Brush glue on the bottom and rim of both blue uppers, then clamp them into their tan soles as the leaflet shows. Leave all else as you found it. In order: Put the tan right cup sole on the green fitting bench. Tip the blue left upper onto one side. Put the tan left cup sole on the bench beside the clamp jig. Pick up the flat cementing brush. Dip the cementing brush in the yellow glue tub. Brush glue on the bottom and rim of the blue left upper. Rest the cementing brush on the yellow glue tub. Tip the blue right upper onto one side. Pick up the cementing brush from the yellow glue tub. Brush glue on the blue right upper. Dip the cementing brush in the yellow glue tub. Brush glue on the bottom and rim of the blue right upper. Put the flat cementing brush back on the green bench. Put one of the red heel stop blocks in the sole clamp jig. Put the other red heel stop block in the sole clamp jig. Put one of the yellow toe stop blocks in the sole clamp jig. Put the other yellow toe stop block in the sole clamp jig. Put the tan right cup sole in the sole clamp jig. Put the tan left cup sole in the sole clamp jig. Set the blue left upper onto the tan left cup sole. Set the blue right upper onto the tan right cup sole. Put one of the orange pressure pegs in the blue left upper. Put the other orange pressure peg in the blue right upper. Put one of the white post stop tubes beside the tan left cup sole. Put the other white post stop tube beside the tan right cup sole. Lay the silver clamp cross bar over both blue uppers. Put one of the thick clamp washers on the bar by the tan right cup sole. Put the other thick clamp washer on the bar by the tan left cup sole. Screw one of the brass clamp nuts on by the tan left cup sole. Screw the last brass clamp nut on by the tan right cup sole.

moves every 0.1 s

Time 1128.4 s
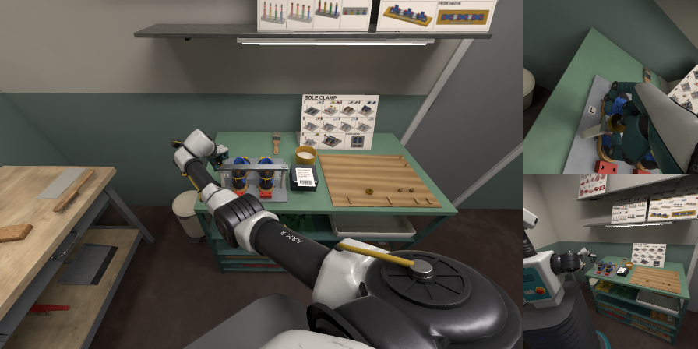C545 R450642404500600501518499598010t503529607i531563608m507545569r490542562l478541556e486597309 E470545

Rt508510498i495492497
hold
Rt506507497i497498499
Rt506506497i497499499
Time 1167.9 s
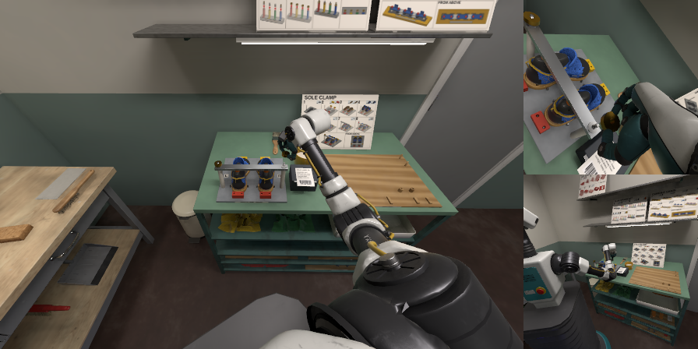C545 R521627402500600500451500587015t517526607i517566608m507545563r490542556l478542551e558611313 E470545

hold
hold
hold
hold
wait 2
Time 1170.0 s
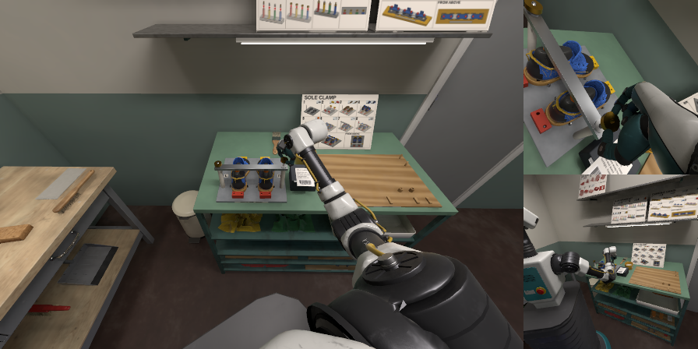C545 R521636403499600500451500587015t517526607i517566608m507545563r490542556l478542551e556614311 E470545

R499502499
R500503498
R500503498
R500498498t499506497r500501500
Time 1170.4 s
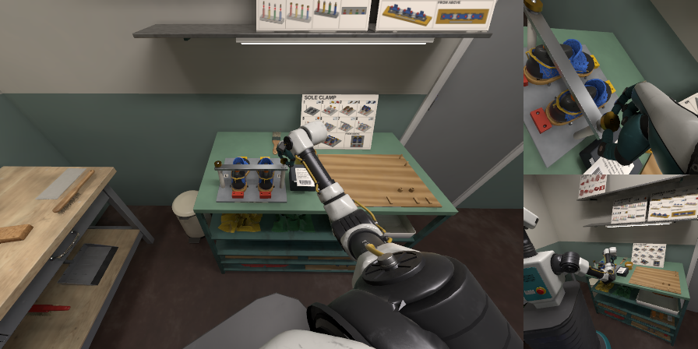C545 R521637403499600500451499587015t517526607i517566608m507545563r490542556l478542551e556614310 E470545

hold
R499498499
hold
hold
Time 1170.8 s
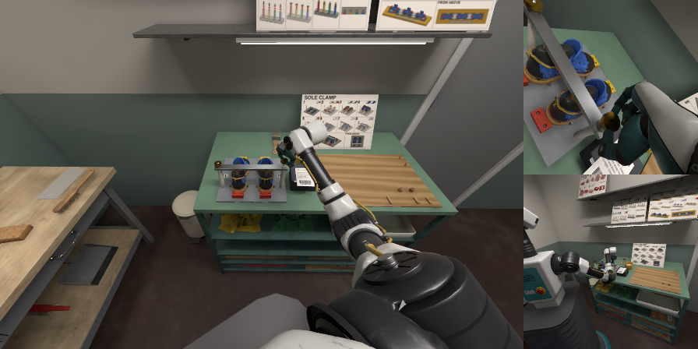C545 R521637403499600500451500587015t516526607i517566608m507545563r490543556l478542551e556614310 E470545

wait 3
R499500499
hold
R499501499
hold
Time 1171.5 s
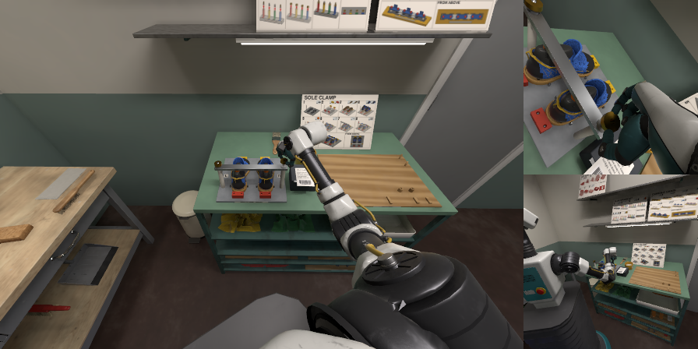C545 R521637404499600500451499587015t516526607i517566608m507545563r490543556l478542551e556614311 E470545

hold
R500500499
R500499499
hold
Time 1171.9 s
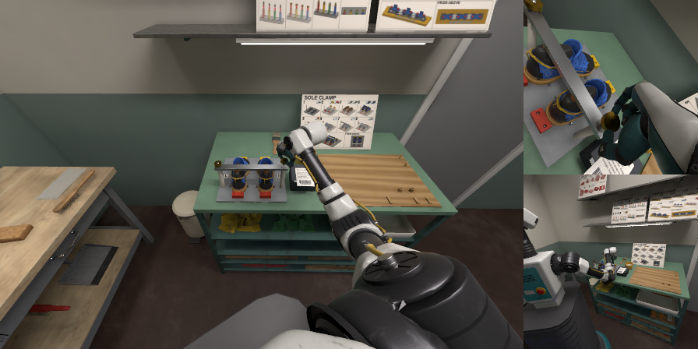C545 R521637404499600500451499587015t516526607i517566608m507545563r490543556l478542551e556614311 E470545

R499498498
R500498498500500499500
R500498498
R498496498
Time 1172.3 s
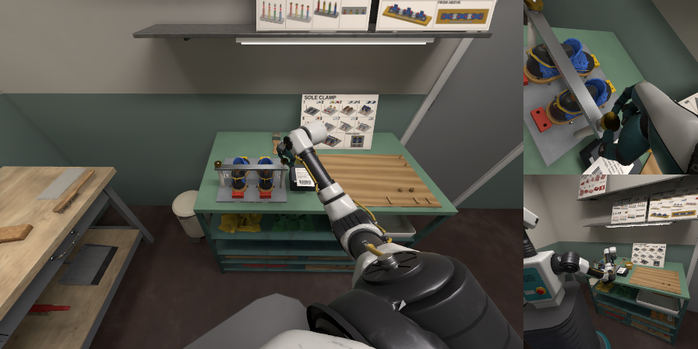C545 R521637403500600500451500587015t516526607i517566608m507545563r490543556l478542551e556614310 E470545

R497497499
R498499499
R499501499
R500501498
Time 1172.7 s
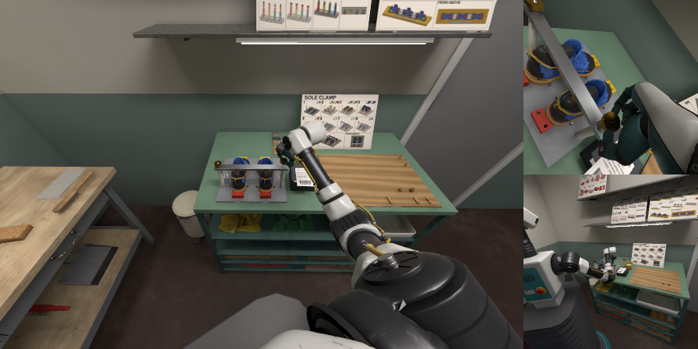C545 R521637403500600500451500587015t516526607i517566608m507545563r490543556l478542551e555615310 E470545

R500502499
R501501499
hold
R500499500
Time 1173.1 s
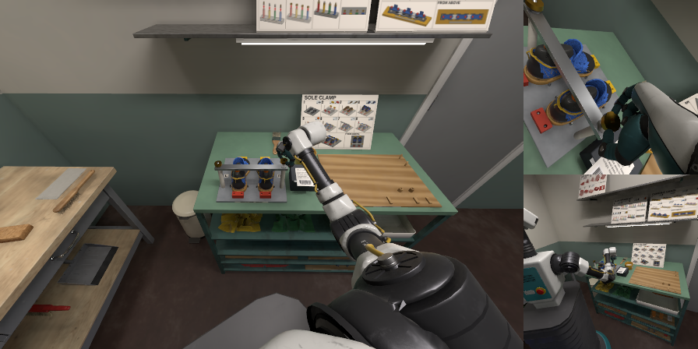C545 R521637403500600500450500587014t516526606i517566608m507545563r490543556l478542551e556615311 E470545

hold
R499500500
R499501499
hold
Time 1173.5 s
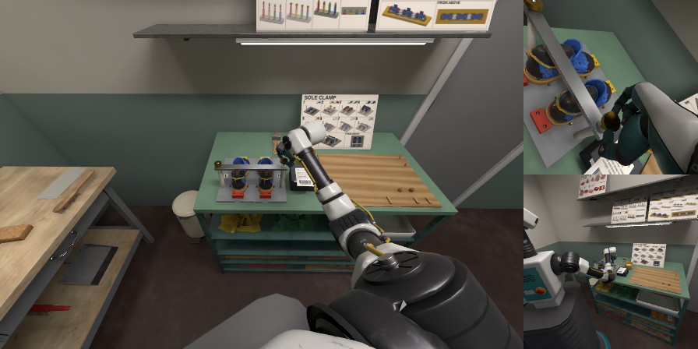C545 R521637404500600500451500587014t516526607i517566608m507545563r490543556l478542551e555615311 E470545

hold
R500501499
R501500500
hold
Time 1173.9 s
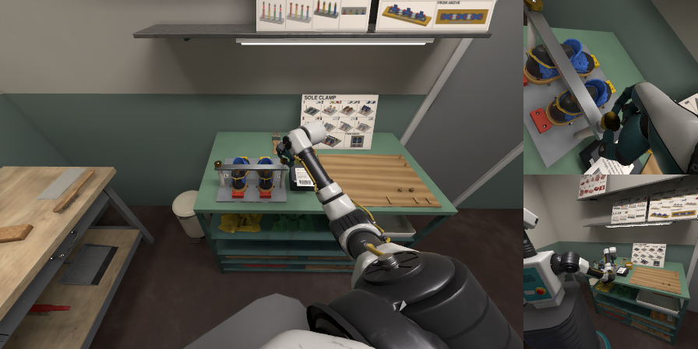C545 R521637404500600500450500587015t516526606i517566608m507545563r490543556l478542551e555615311 E470545

R500501499
hold
R499499498
R499499498
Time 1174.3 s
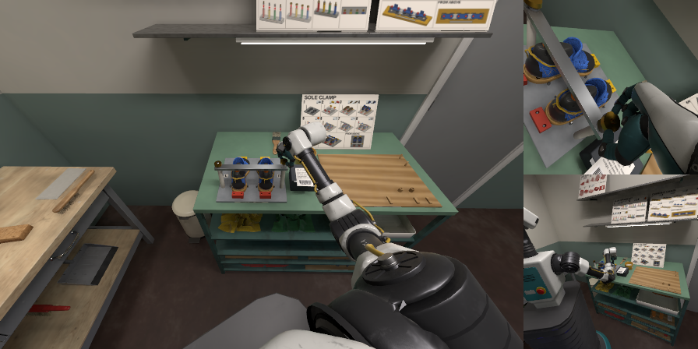C545 R521638404500600500451500587014t516526607i517566608m507545563r490543556l478542551e555615310 E470545

R499500498
R499501499
R499501499
R499501499
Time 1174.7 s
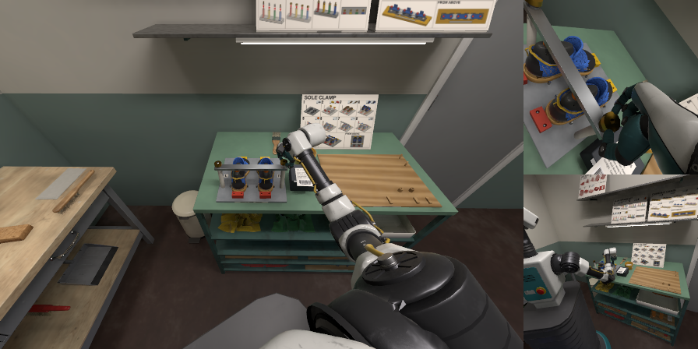C545 R521639404500600500450500587014t516526607i517566608m507545563r490543556l478542551e555615310 E470545

R500501499
R500501499t502506497
R499500499
R499500498
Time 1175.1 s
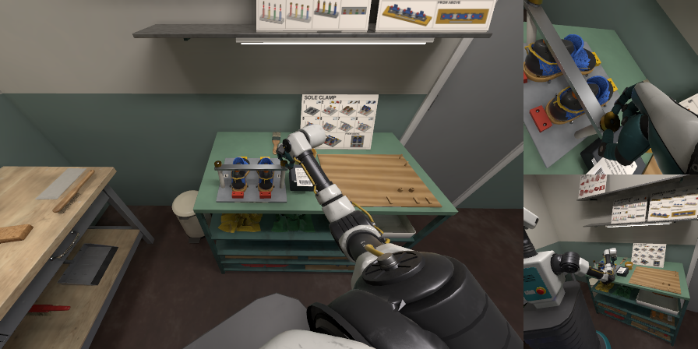C545 R521641404500600500451500587015t517526607i517566608m507545563r490543556l478542551e555615310 E470545

R499501498
hold
R499502499
R499502499499500500500
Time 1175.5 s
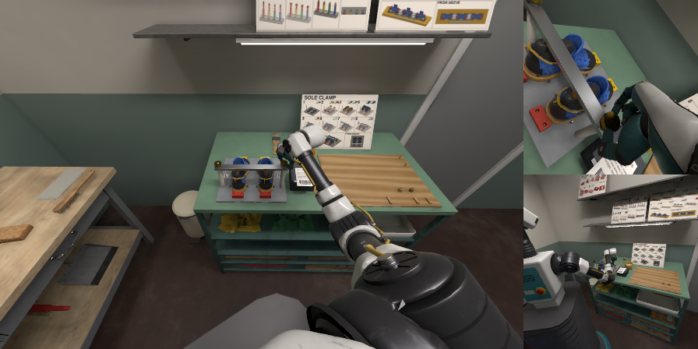C545 R521641404500600500450500587015t517526606i517566608m507545563r490543556l478542551e555615310 E470545

R499503499
R499502499
R499502499499500500500
hold
R499498499500500500500
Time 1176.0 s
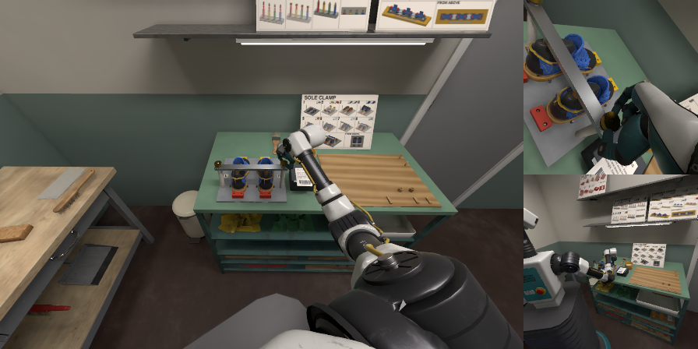C545 R521641404500600499450501587015t517526606i517566608m507545563r490543556l478542551e555615311 E470545

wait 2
R499499499
hold
Rt500508498i501493498
Rt500502499i500500499m500500502r500500501l500500501
Rt500497500i500505500r500499502l500499502
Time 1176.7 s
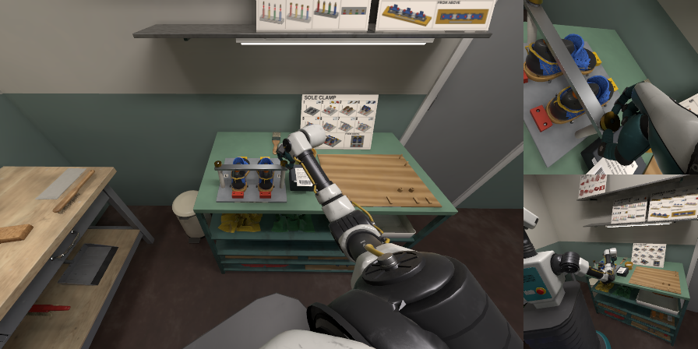C545 R521641404500600499450501587015t517526607i517567608m507545563r490543556l478542551e555615310 E470545

Rt498497500i502504500m500500503r500499503
Rt493498500i507502500l501499502
Rt488501500i511498500m500500502r500500502
Rt488503500i512496500m500500502l501500501
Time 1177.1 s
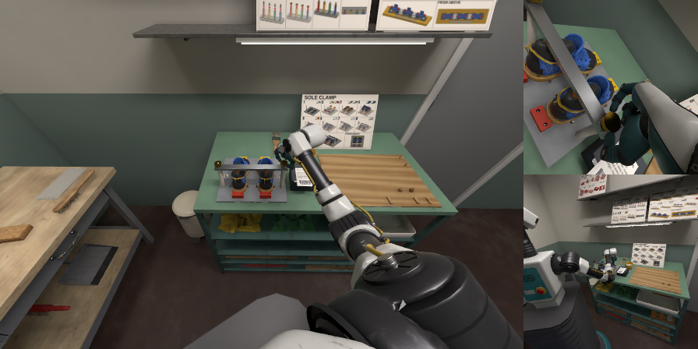C545 R521641404500600499450501587019t510524607i524570608m507545566r490542559l478541553e555615310 E470545

Rt493504500i507495500r500500501l500500501
Rt500506499i501493499m500500502r500500501l500500501
Rt505509499i496491498r500500501
Rt506510498i495491497r500500501
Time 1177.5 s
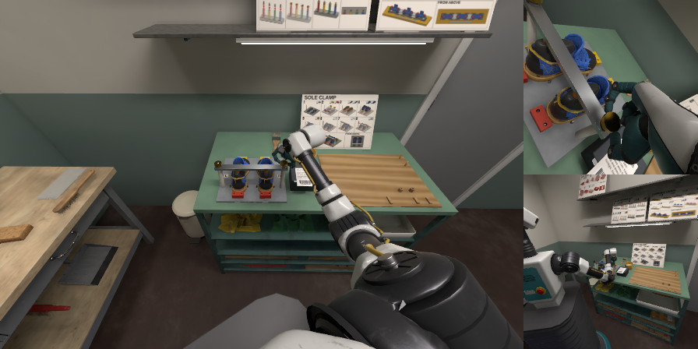C545 R521641404500600499450501587009t505529606i530562607m507544569r490542560l478541554e555615310 E470545

Rt506506499i496494498l501500501
Ri495494497
Rt507505498i495495497r500500501
Rt507505498i494495497m500500501
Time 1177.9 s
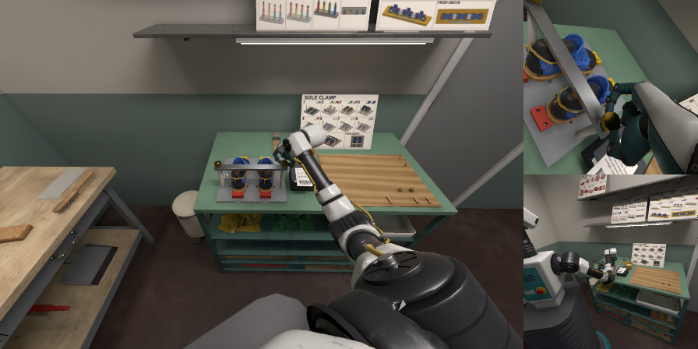C545 R521641404500600499450501587009t507530607i527564608m507544569r490542561l479541555e555615310 E470545

Rt508504497i494494496
Rt508504497i494494497
Rt508505496i495493496
Rt507505497
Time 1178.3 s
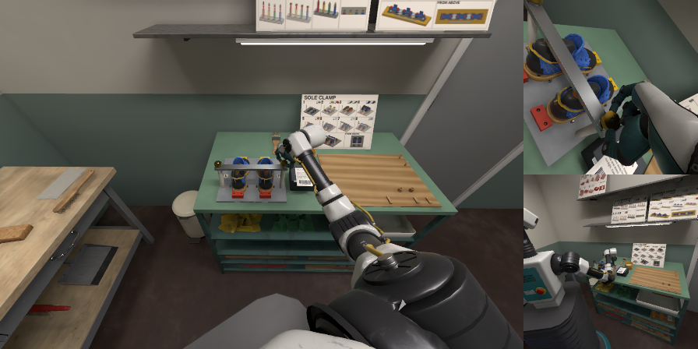C545 R521641404500600499450501587012t514529607i520567608m507544570r490542562l479541555e555615310 E470545

hold
Rt502497499i499501499
Rt501496500i499504500
Rt499496500i500504500
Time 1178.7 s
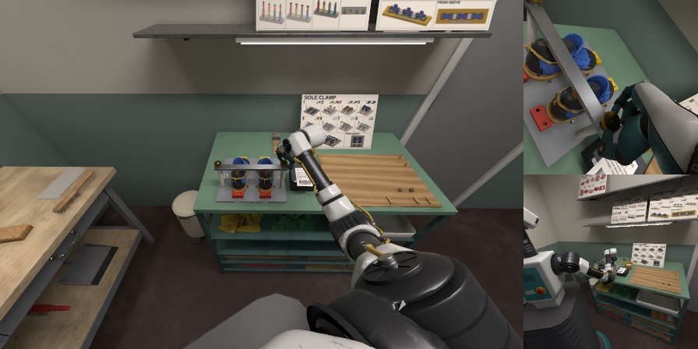C545 R521641404500600499450501587016t517525607i518568608m507544570r490542562l479541555e555615310 E470545

Rt495498500i505503500
Rt490501500i510499500
Rt487503500i512496500
Rt490504500i509495500
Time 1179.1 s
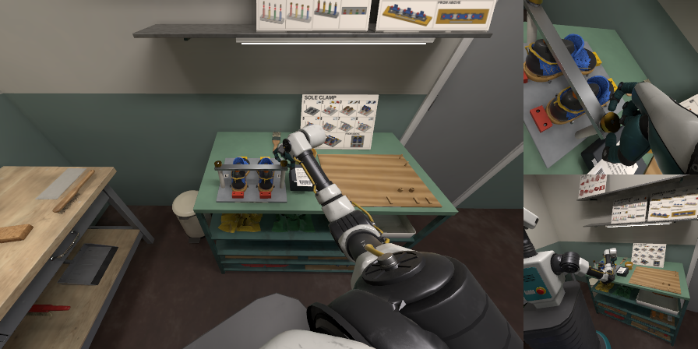C545 R521641404500600499450501587018t508524607i527569608m507544570r490542562l479541555e555615310 E470545

R500498499t497505499i503494499
Rt503508499i498492498
Rt506510498i495491497
Rt506507499i495493498
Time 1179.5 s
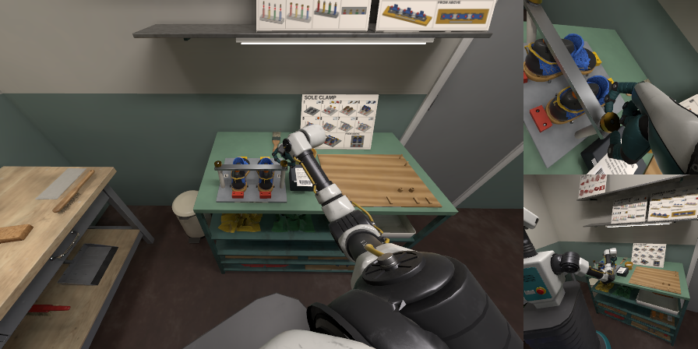C545 R521641404500600499450501587009t505530607i530563607m507544570r490542562l479541555e555615310 E470545

hold
Rt507505498i495494497
Rt508505497i495494496
Rt508505497i494494497
